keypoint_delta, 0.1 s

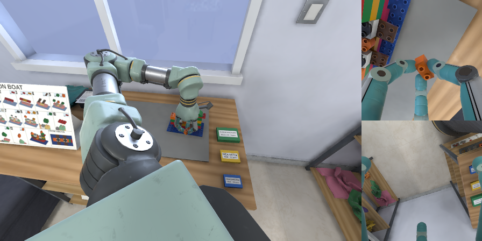R 424 228 -9, 0 100 0, -51 0 86, 142, tips 0 -82 147, 71 41 147, -71 41 147. L 25 487 418, -1 100 0, 69 1 -73, 16, tips 0 17 148, 12 -9 148, -13 -9 148. Base. Head 59 46. Camera 611, 0 72 69, 100 0 0

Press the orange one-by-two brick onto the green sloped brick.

R500500500500500500500500500i500500500 L526457543493499517505499485t500479488i491516492m507515493 B500500500
